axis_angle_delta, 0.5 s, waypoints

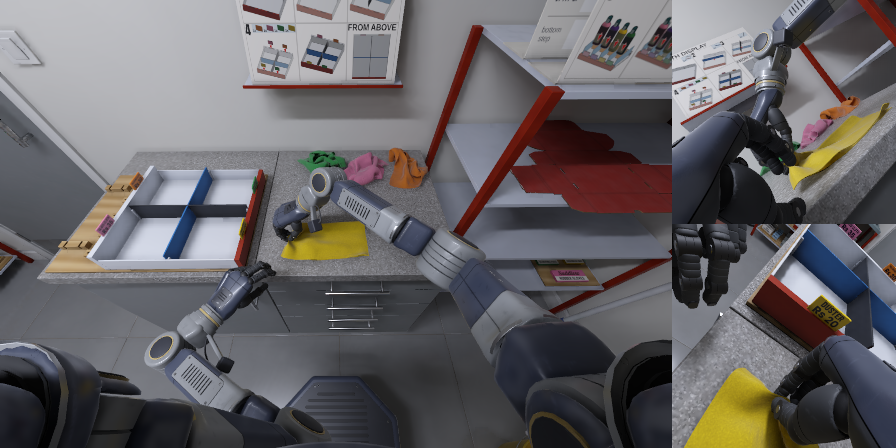R 521 132 39, 0 0 -100, 0 100 0, 0, tips 17 48 121, 17 60 126, 3 48 121, -10 43 56, -22 42 51. L 385 179 47, 63 -44 -64, -52 37 -77, 30, tips 15 -24 124, 24 -69 126, 6 -69 125, -10 -40 66, -21 -39 60. Base. Head 0 52. Camera 108 1 635, 61 0 -79, 0 -100 0

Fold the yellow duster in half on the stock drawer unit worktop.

right position: 1.5 -2.5 3.4; rotation: 0.52 0.85 -0.02 0.3; thumb: 0.3 2.5 -1.5; index: 0.3 -2.3 -0.9; middle: 0.2 -0.9 -0.5; ring: 0.0 0.0 0.0; little: 0.1 -0.1 0.1
left position: 0.0 0.0 0.0; rotation: 0.50 0.65 -0.57 0.1; gripper: 3.0; thumb: 0.0 0.0 0.0; index: 0.0 0.1 0.0; middle: 0.0 0.1 0.0; ring: 0.0 0.0 0.0; little: 0.0 0.0 0.0
base: 0.1 0.0 0.0
